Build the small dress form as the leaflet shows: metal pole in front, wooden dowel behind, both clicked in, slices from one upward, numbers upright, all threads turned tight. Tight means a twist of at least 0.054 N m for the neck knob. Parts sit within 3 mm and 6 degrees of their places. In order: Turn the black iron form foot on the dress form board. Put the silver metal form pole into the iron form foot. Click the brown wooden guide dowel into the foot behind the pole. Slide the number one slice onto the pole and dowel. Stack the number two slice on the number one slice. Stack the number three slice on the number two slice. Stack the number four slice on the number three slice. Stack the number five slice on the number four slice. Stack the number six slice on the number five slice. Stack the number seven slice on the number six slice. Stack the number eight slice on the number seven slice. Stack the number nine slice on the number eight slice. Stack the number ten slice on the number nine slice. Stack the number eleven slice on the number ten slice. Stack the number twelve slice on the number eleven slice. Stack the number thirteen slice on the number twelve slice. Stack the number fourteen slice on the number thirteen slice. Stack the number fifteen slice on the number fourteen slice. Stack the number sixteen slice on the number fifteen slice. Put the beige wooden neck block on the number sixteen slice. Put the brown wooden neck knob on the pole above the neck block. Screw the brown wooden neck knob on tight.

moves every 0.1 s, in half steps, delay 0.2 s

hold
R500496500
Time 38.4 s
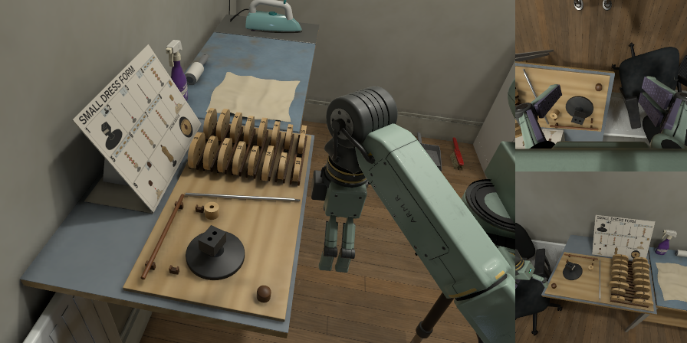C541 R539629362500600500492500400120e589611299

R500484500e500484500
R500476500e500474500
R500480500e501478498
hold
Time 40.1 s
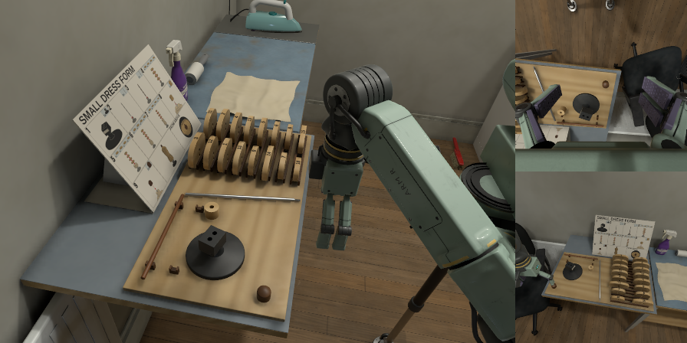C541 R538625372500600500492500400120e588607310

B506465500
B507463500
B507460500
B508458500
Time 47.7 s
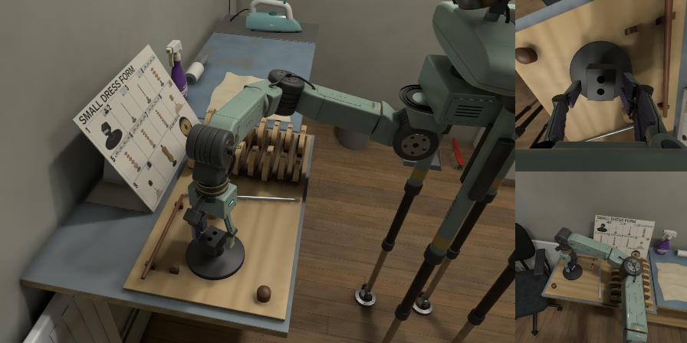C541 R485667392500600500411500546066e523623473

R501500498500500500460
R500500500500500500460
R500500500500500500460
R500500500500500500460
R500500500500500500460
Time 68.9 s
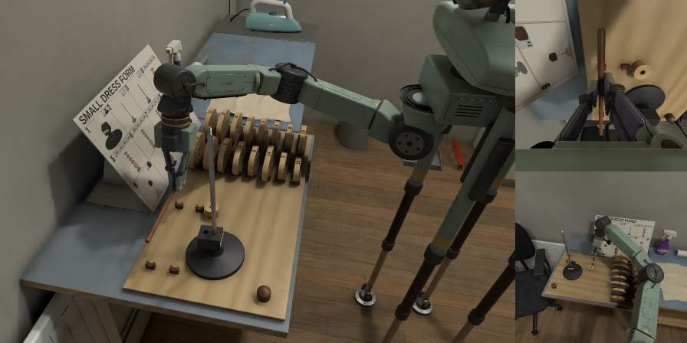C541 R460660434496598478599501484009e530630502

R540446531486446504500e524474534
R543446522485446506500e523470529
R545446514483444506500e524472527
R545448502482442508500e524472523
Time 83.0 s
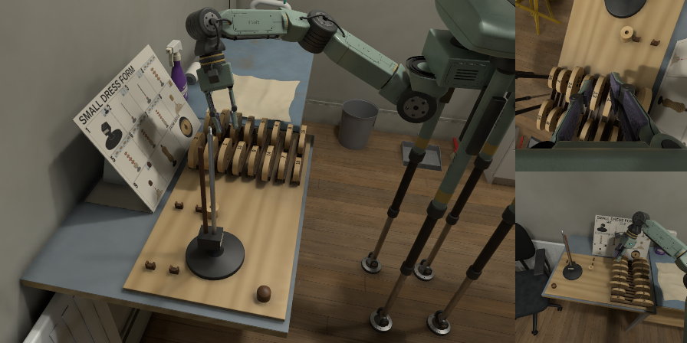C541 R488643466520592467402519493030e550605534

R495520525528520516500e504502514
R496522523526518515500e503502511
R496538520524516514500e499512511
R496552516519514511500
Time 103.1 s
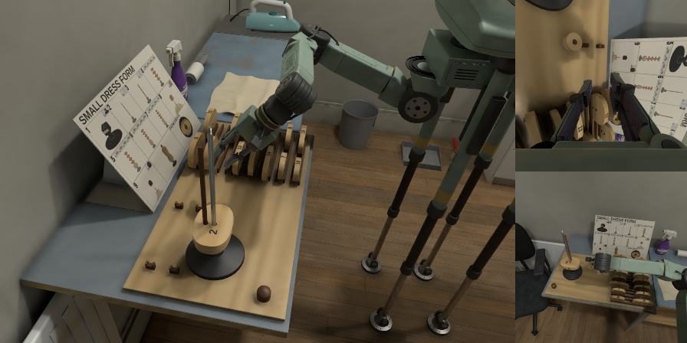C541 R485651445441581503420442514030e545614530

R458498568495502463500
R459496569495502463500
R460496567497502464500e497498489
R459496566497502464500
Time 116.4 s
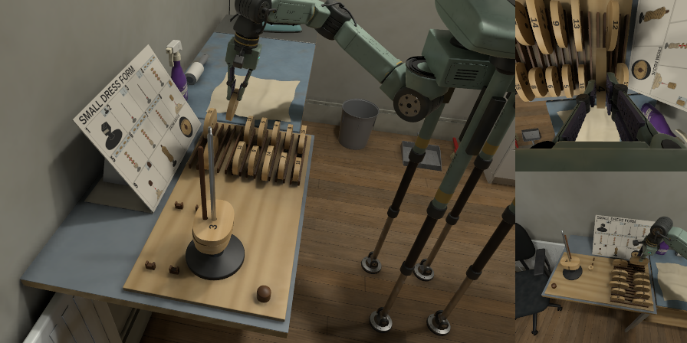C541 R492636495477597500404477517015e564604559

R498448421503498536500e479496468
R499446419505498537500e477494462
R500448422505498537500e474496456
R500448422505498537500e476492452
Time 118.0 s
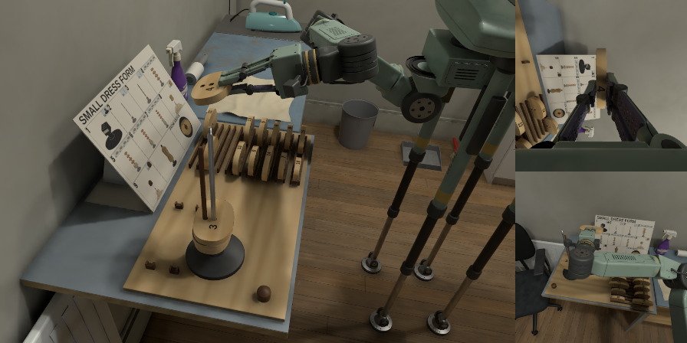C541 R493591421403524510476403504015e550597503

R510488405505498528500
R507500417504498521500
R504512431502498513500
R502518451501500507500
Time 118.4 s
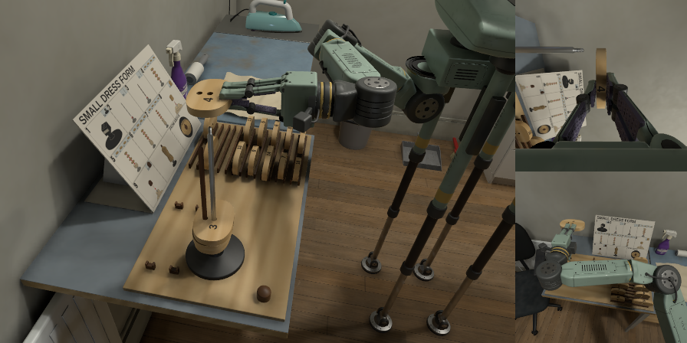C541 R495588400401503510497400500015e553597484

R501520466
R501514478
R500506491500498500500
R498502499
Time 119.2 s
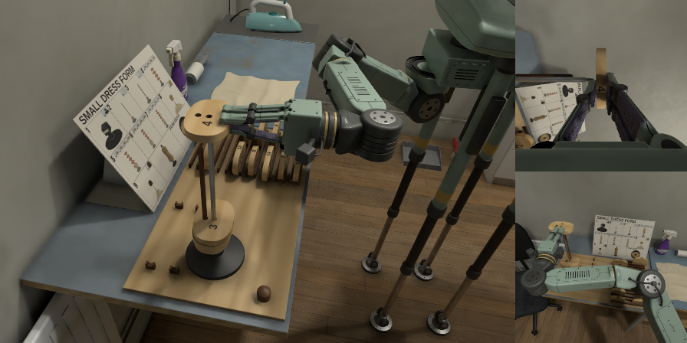C541 R495592391400500510500400500015e554600476

R501520498
R501528498499500497500
R500536500
R500546500
R500556500
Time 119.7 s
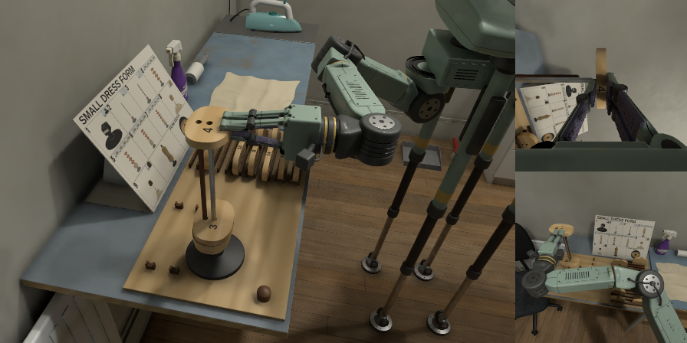C541 R495597391400502509498400501015e553602475

R500564500
R500570500
R500584500
R500598500e492526493
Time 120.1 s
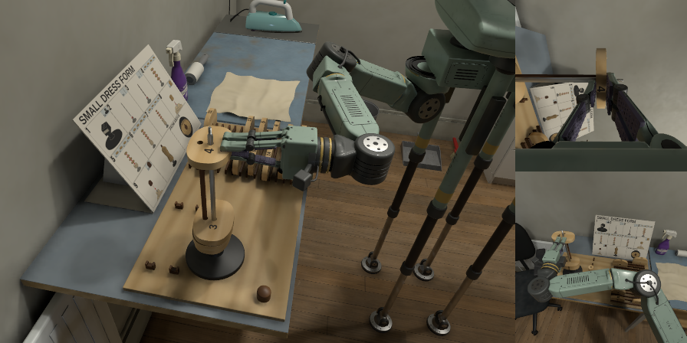C541 R495610391400502509498400501015e550608476

R500604500e498516487
R501602498e501516482
R500592500e504512481
R500580500e503514483
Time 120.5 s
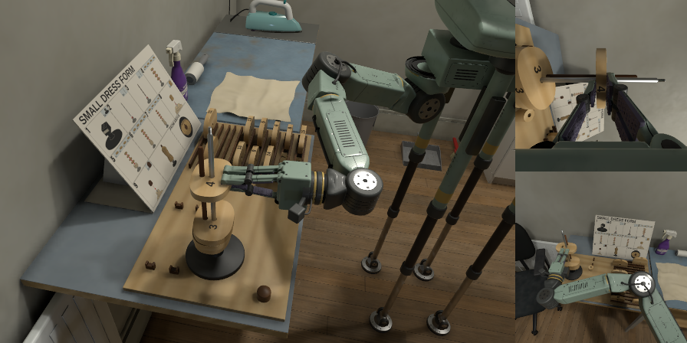C541 R495631391400501510499400500015e549613473

R500556500e500516488
R500538500501500498510
R500518500500500500505
hold
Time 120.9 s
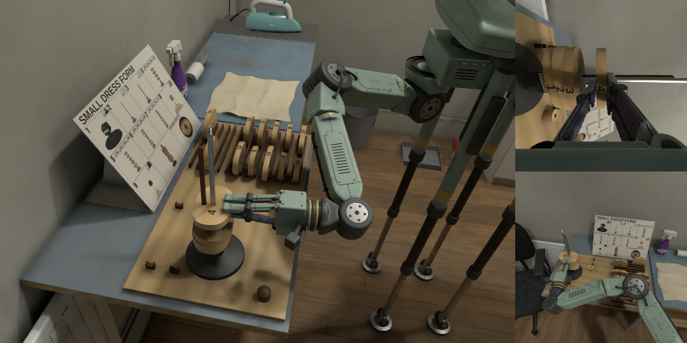C541 R495646391400502510498400500015e549616470

hold
hold
hold
R516498500e508486493
R533498498501500498510e516472488
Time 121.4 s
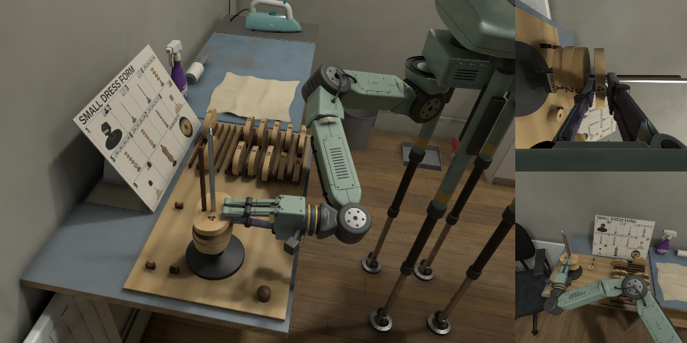C541 R495648391400502510498400500020e549617470

R546498503500500496500e512474495
R548498520498500492500
R534500551497500480500
R517500580494500469500
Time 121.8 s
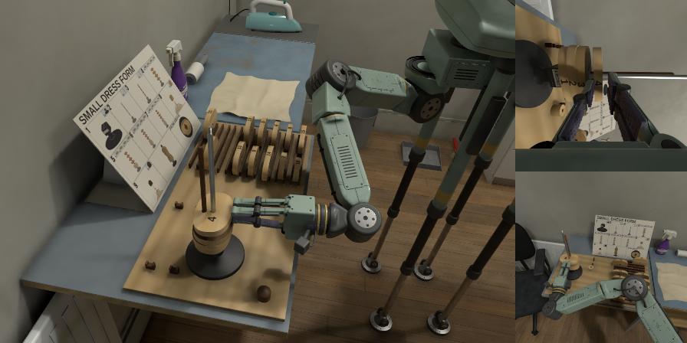C541 R503648392400504509496400501028e551611470

R507500595493502464500
R506500597494502462500
R506502597494500462500
R506504597495500463500
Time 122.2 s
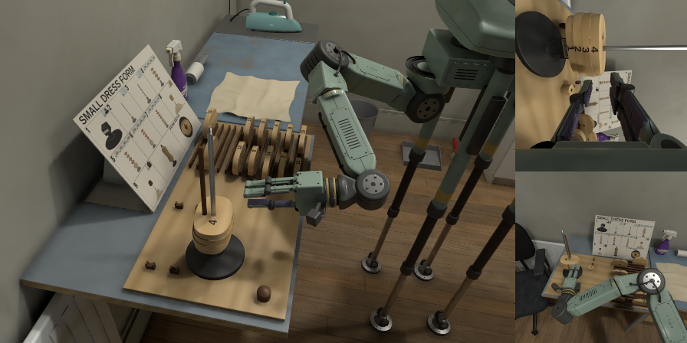C541 R507648409404527508474404505030e547605492

R505504599495502463500
R504504596494502462500
R503504598495502460500e507518618
R503504598494502462500
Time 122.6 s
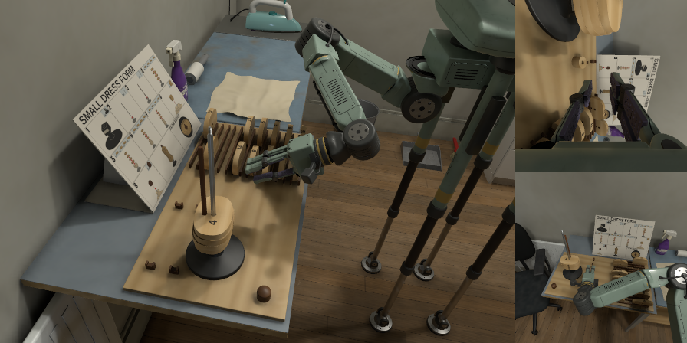C541 R509649430415552506449415509030e547603518

R504506596494502462500
R505506599495502463500
R505504599495502463500
R504504596495502460500
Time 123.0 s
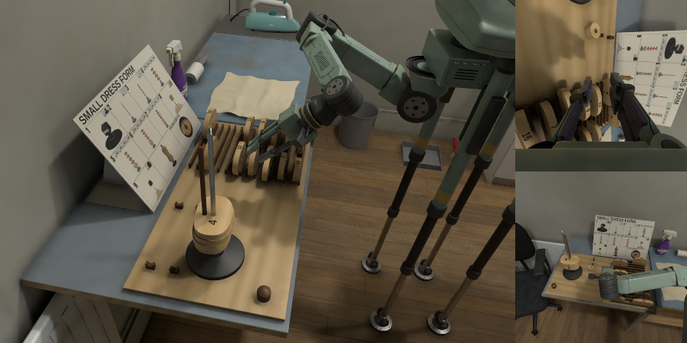C541 R510650451433574504427433513030e551609542

R503504598495502460500e531540577
R504504596495502463500e529542567
R506504597496502461500e535528561
R506502597496502461500e546496553
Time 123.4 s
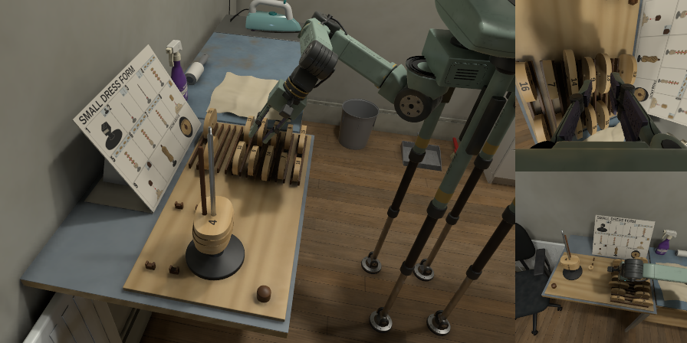C541 R511651472456590501411457516030e558617559

R504502596497502464500e543498547
R506506597497502464500e540496538
R506524584496502466500e535494531
R503538564498502474500
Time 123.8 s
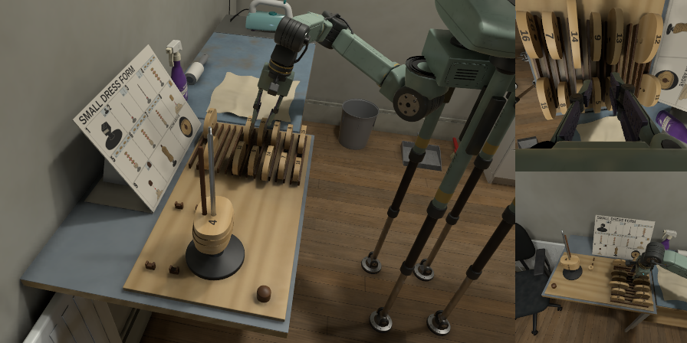C541 R513651494483599498403484517030e568617570

R502552538499502486500
R500558512500500496500
R499550502
R498534499
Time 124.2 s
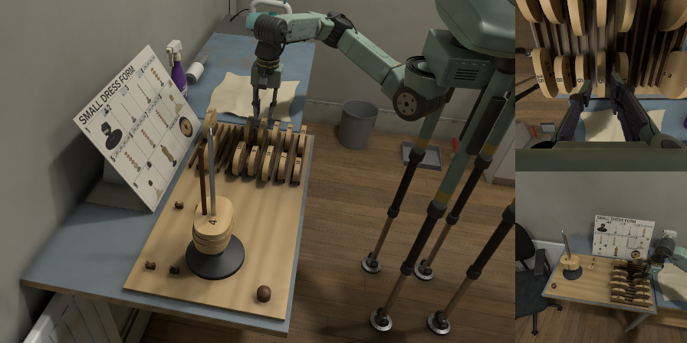C541 R513661505499600496402500519030e571622574

R500518500
hold
hold
hold
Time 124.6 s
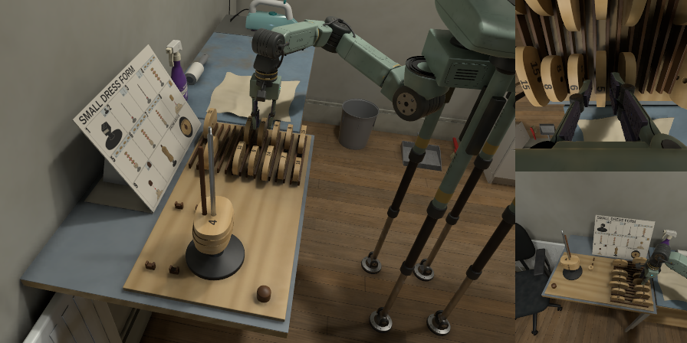C541 R513667505499600497402500518030e571624575

R500500500500500500470
hold
hold
hold
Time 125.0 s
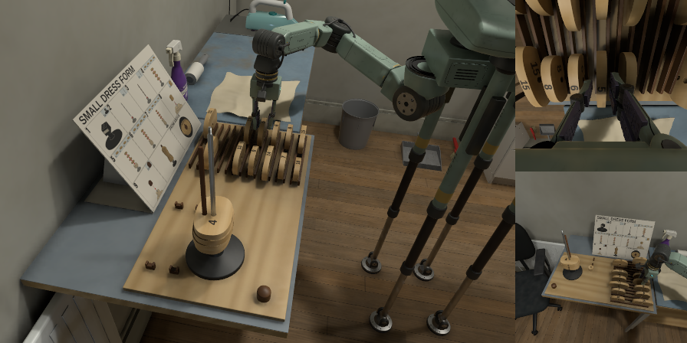C541 R513667505499600497402500519023e571624575

hold
hold
hold
hold
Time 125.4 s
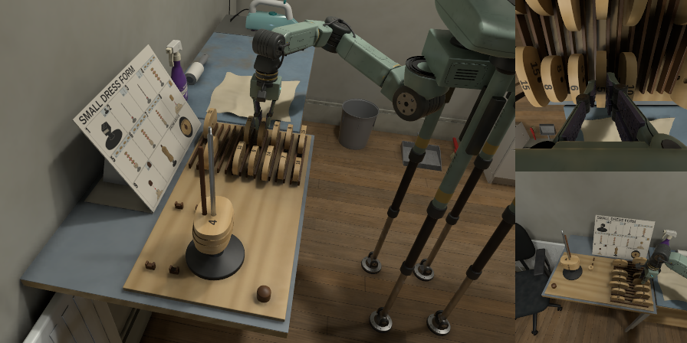C541 R513667505499600497402500519015e571624575

R500490500
R500476500
R500454500
R500428500
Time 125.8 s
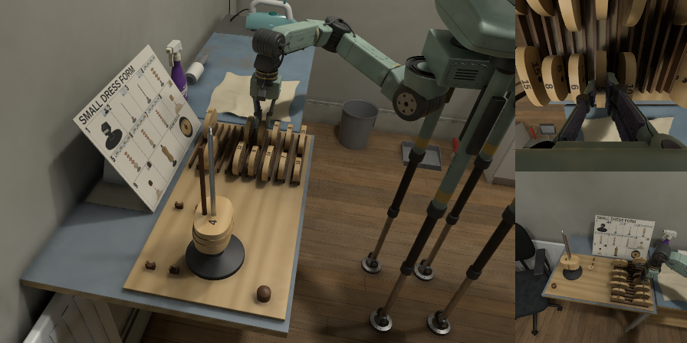C541 R513665505499600497402500519015e571623575

R497414489500500504500
R495412472502500513500
R490420451503500523500
R489436434504498530500
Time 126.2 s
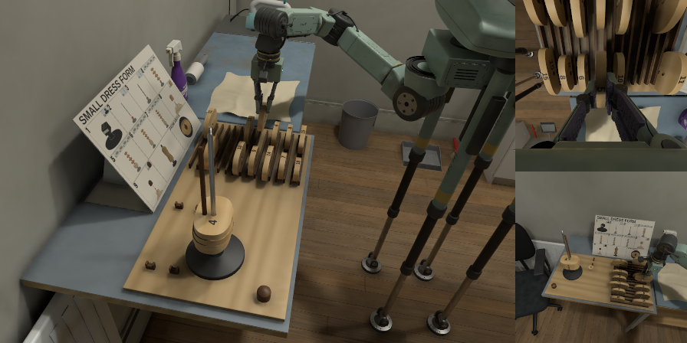C541 R513647502495600497402495518015e570613571

R486444426504498534500
R484446422503498536500
R485446423503498536500e480472457
R487448424503498536500e471484454
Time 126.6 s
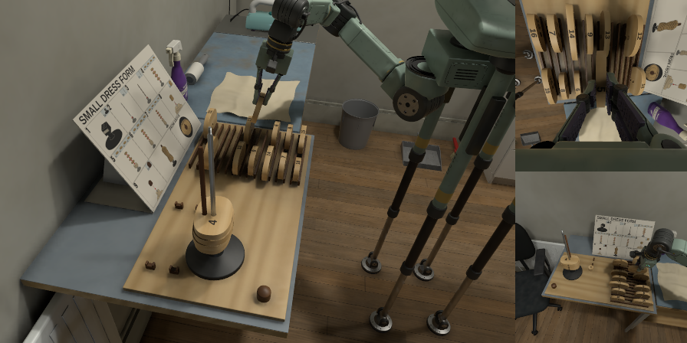C541 R510634487471596500406471517015e568603562

R486446422505498537500e465490448
R486446426505500537500e468488443
R485444423505500537500e477478439
R485446423505498537500e474484435
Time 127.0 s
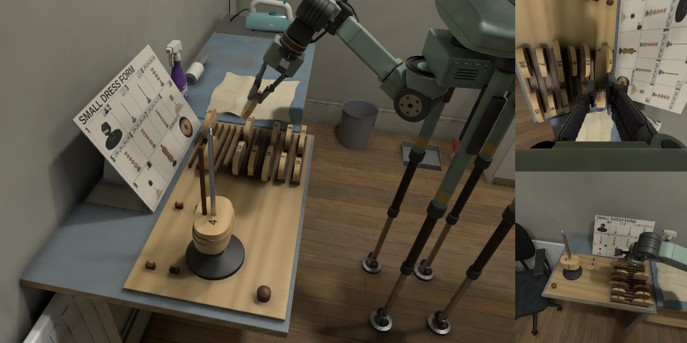C541 R507622470446584503417446515015e561599551

R486446422505498537500e473486433
R485446423505500537500e472490427
R487444424505500537500e479488427
R488448422506498535500e479496422
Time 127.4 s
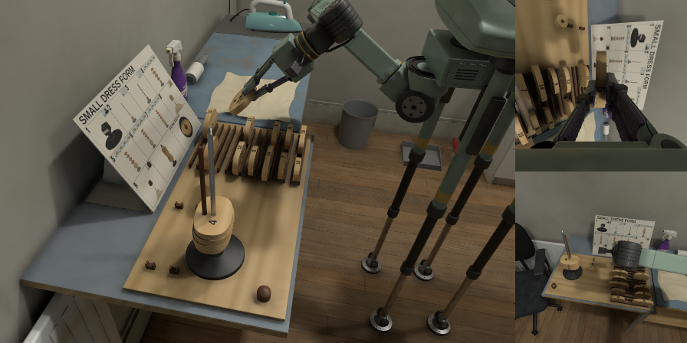C541 R503610453425566506435425512015e556596535

R486448422507498536500e484494422
R487450417506500538500e485498416
R488454415505500537500e485508416
R485458412506498535500e489510414
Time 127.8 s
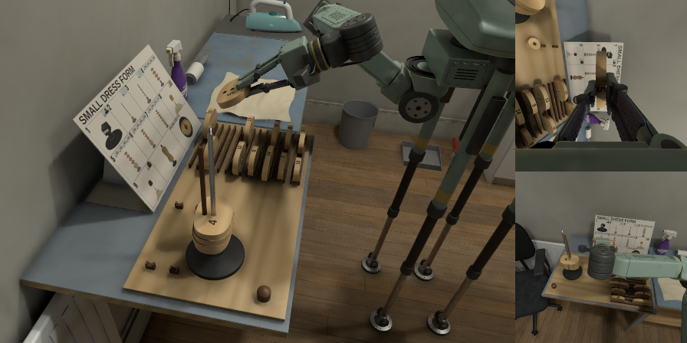C541 R501598435410543509457410508015e552594517

R484464409507500536500e502500414
R487468404507500536500e512492413
R488478402505498532500e514498414
R487486404504498530500
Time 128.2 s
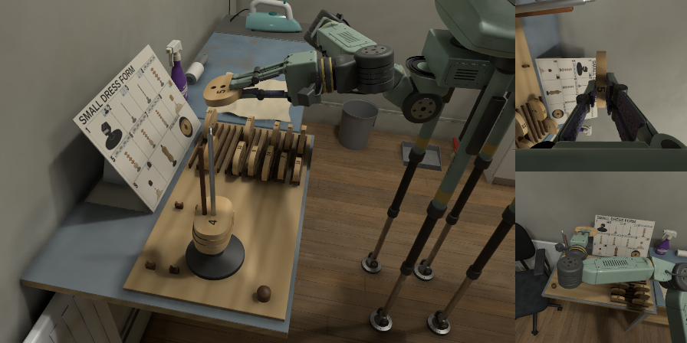C541 R497589412402515511485401503015e552595497

R488500415503498523500
R490512432504498514500
R492518452
R493520467501500503500
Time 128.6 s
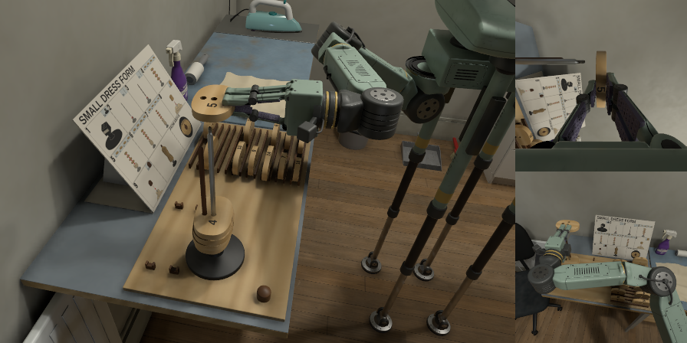C541 R495589396401501511499400500015e555597480

R495518481
R496508491
hold
hold
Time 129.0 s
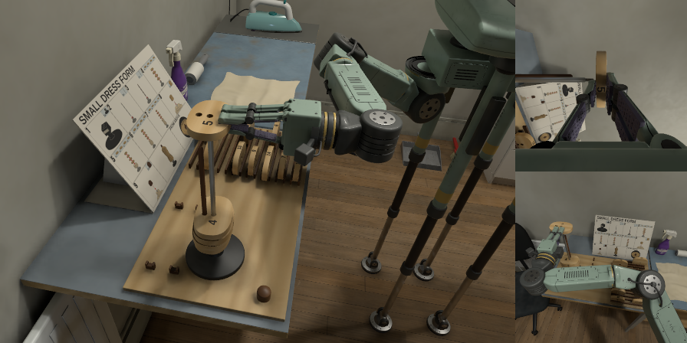C541 R494592391401500511500400500015e555600475

hold
R500508500499498497500
R502518501500498496500
R502526501
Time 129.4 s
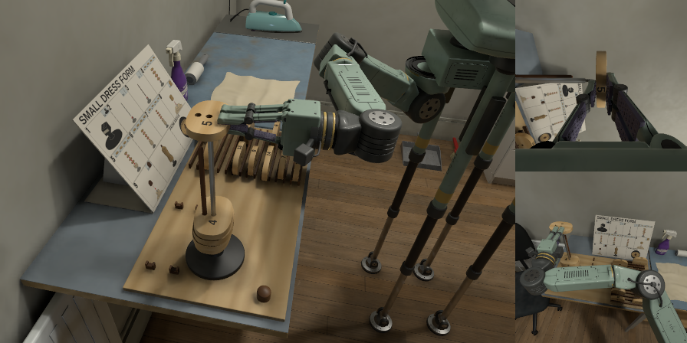C541 R494593391400501510499400500015e555600475

R500532500
R498544499
R500552500
R500558500
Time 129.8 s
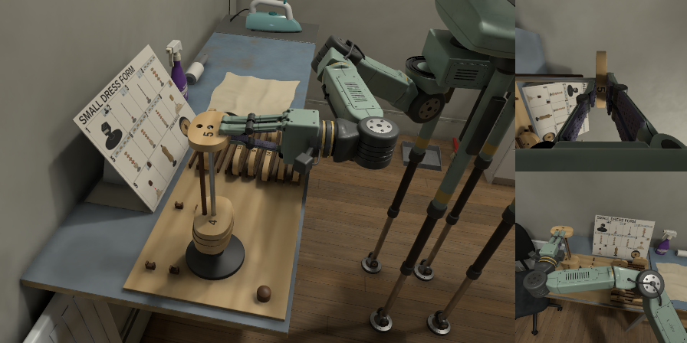C541 R494602391400502510498400500015e553602476

R500564500
R500576500
R500590500
R498600499e490530492
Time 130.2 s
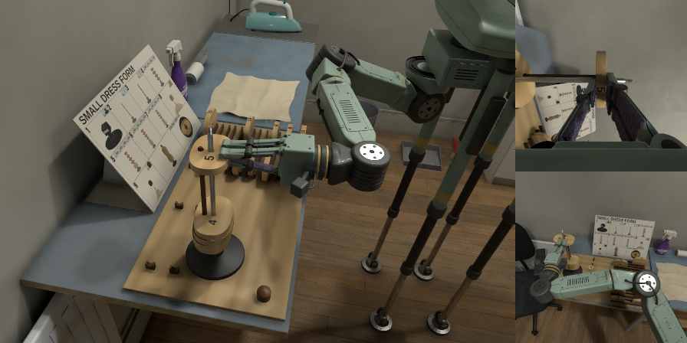C541 R494615391400502510498400500015e550608476

R498600499e498518487
R501586498e503508486
R502572501e500514488
R500552500e501510489
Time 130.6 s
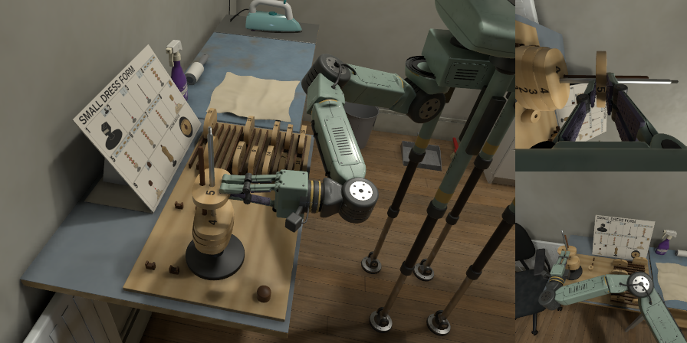C541 R494636391400501510499400500015e549613473

R500534500499500497510e506498490
R500516500500500500505e506494494
R500504500500500500500e503494499
hold
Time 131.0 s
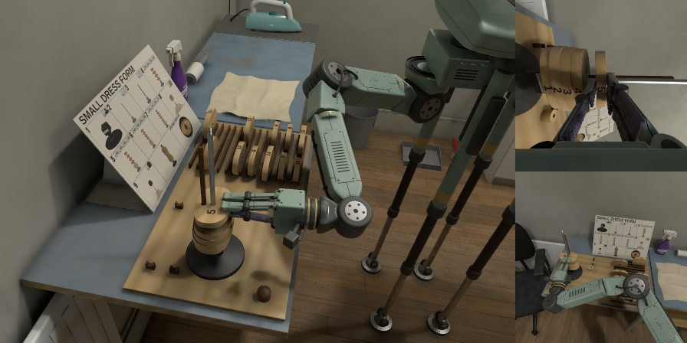C541 R494644391400502510498400500022e550614471

hold
hold
R516500500
R535498499500500500510
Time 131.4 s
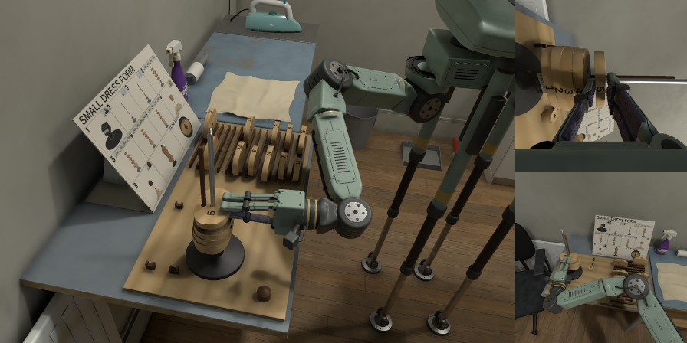C541 R494644391400502510498400500020e550614471

R548498504499500497500
R550500517498500492500
R539504549497500480500
R527506579496500470500
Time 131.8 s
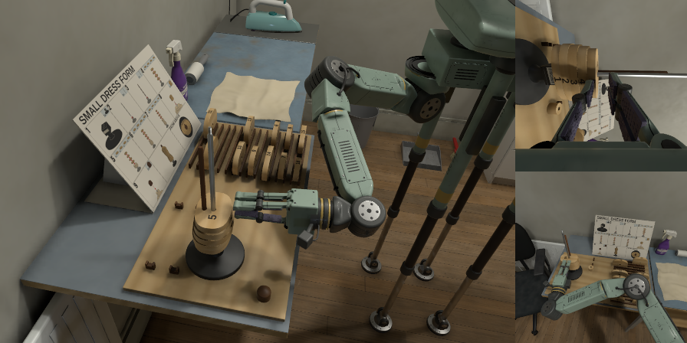C541 R504644393401505509495400501030e551612471

R517506592493500467500
R516508596494502462500
R514508595494502462500
R516508596494502462500
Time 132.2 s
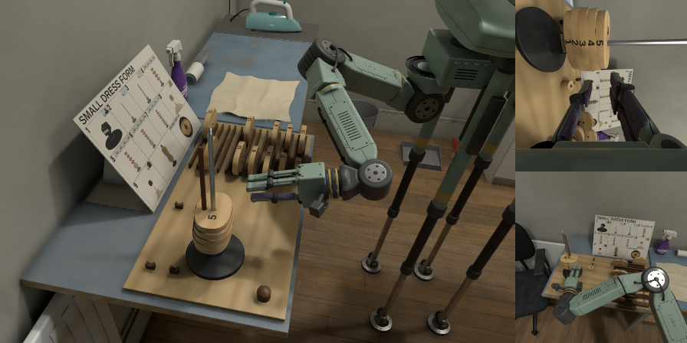C541 R509646411405530508470405505030e546606492

R515510597494502462500
R512510594495502463500e498518611
R512508594495502463500
R511508595494502462500
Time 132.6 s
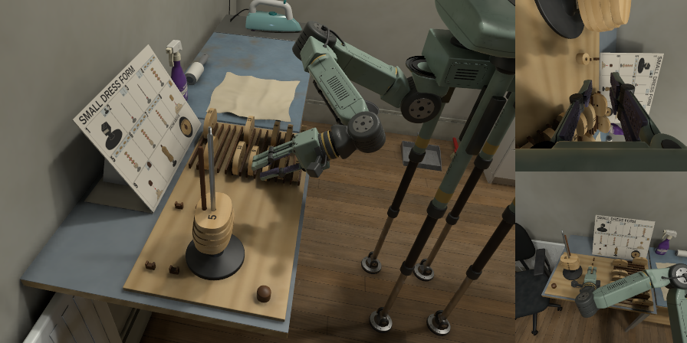C541 R513648432417555506445417509030e545607517

R512508598495502460500
R513508596496502461500
R514508595496502461500e533520596
R513508596496502461500e543510595
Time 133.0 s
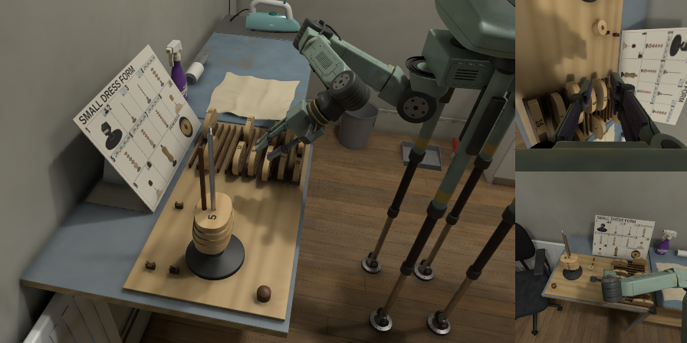C541 R516649453435576503424436513030e549613540

R514506595495502463500e544518586
R515508597495504460500e550512583
R515508597495502460500e555506574
R515506597496502461500e553508566
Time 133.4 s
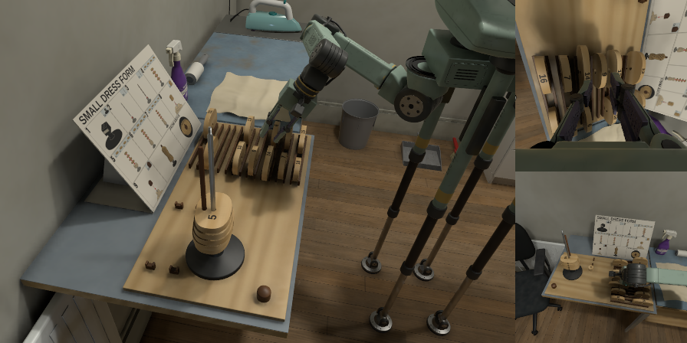C541 R519651473459591501410460516030e559616560

R514506595496502461500e554498555
R514510590498502462500e550496546
R513524580498502467500e546494537
R510542565498502474500e537502532
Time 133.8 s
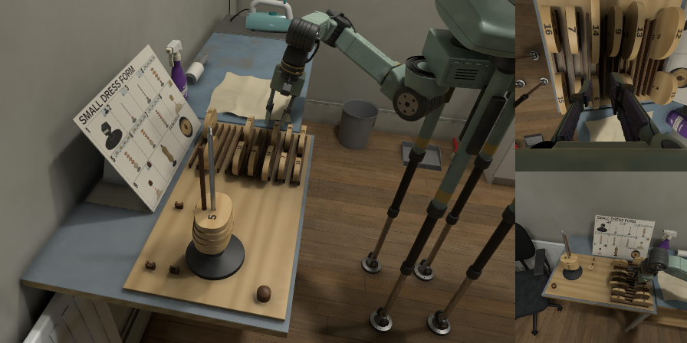C541 R522653494487599498402487517030e571617573

R505554537499502486500
R500556512
R499550502
R500534500
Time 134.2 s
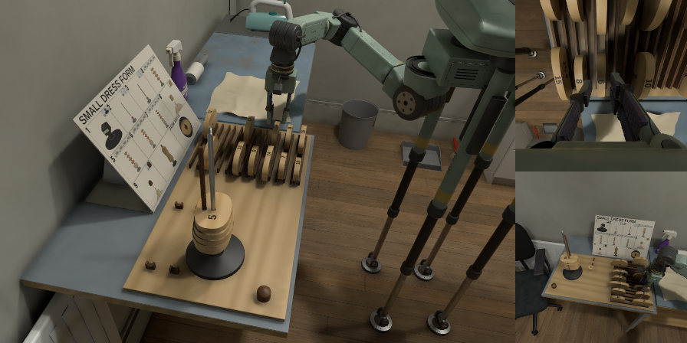C541 R524664503499600496402500519030e575620578

R500518500
R500506500
hold
hold
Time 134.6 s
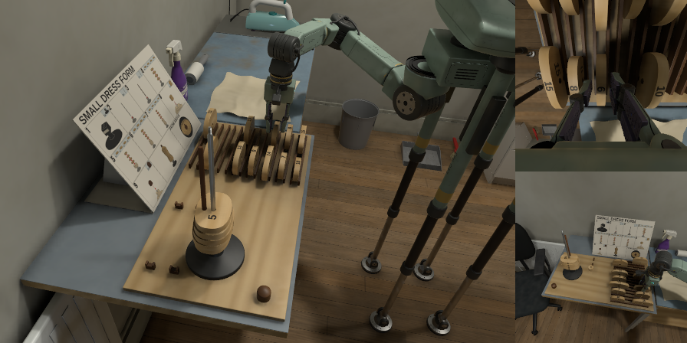C541 R524668503499600497402500519030e575622578

R500500500500500500470
hold
hold
hold
hold
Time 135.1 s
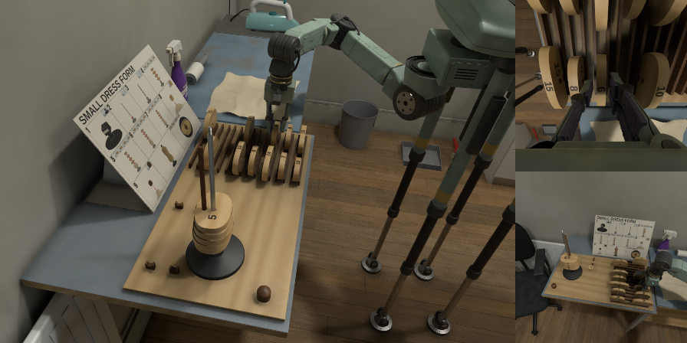C541 R524668503499600497402500519020e575622578

hold
hold
hold
R500496500
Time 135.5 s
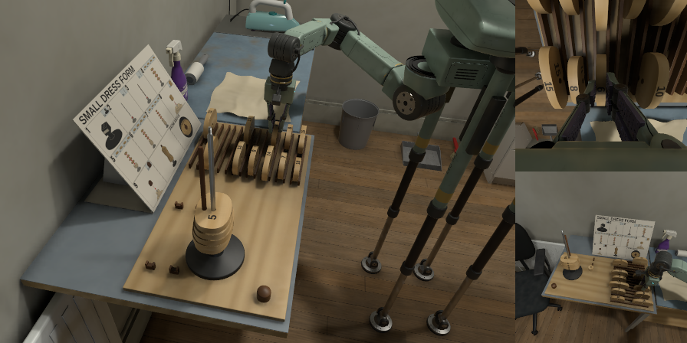C541 R524668503499600497402500519015e575622578

R500482500
R500462500
R500436500
R498414495501500503500
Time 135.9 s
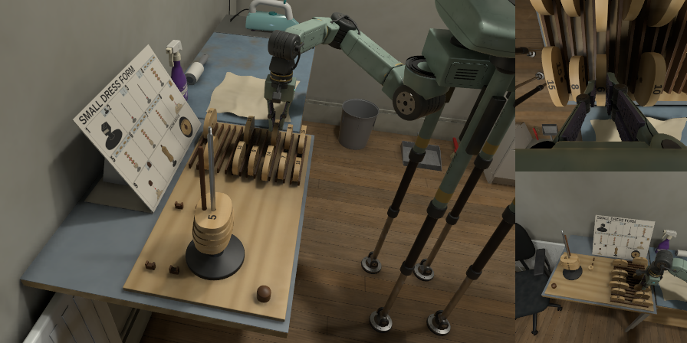C541 R524664503499600497402500519015e575620578

R493408476503500511500
R486416451502498522500
R481430432504498530500
R479438422503498536500
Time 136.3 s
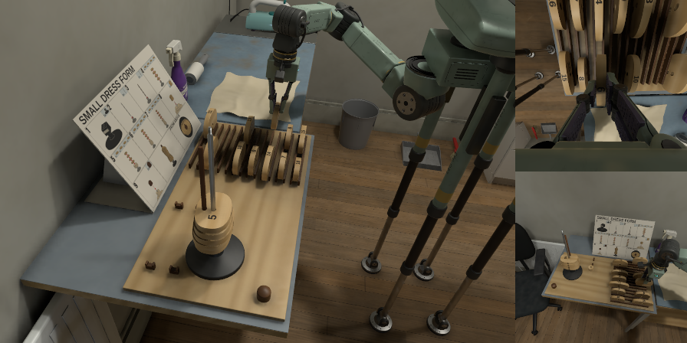C541 R522644496488599498402488518015e574610572

R478442417504498539500e473464450
R476444420504498539500e466478447
R476444420504498539500e460484441
R477442418504498539500e461482435
